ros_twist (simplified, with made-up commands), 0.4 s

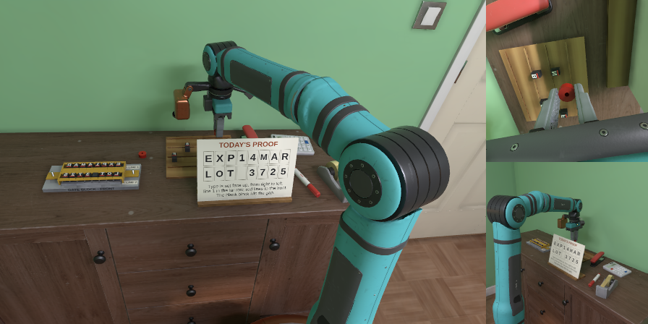R 601 270 145, 0 0 -100, -98 -21 0, 24. Camera -249 284 745, 76 -9 -64, -4 -99 9

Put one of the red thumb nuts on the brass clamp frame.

twist: {linear: {x: -0.063, y: 0.258, z: -0.003}, angular: {x: 0.00, y: 0.00, z: 0.75}}
gripper: {position: 0.000}
